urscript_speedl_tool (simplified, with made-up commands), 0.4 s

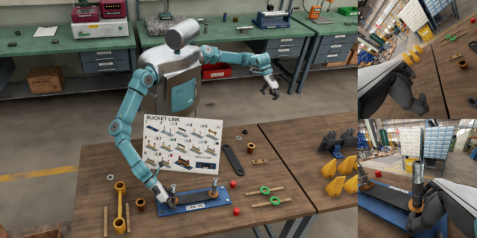R -5 1087 744, 61 77 17, 25 1 -97, 31, tips 16 15 108, 16 78 108, 7 45 64. L 541 845 1288, 0 100 0, -61 0 79, 33, tips 15 -14 109, 15 -80 110, 7 -44 74. Base. Camera 1118, 1 62 79, 100 -2 0

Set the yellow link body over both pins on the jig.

right: speedl(in_tool([0.000, 0.001, -0.047, 0.00, 0.00, 0.00]), a=5)
right: rq_move(168)
right: set_thumb([0.000, 0.000, 0.000])
right: set_index([0.001, -0.001, 0.002])
right: set_middle([0.000, -0.003, 0.018])
left: speedl(in_tool([0.000, 0.000, 0.000, 0.00, 0.00, 0.00]), a=5)
left: rq_move(168)
left: set_thumb([0.000, 0.000, 0.000])
left: set_index([0.000, 0.000, 0.000])
left: set_middle([0.000, 0.000, 0.000])
set_base([0.000, 0.000, 0.000])
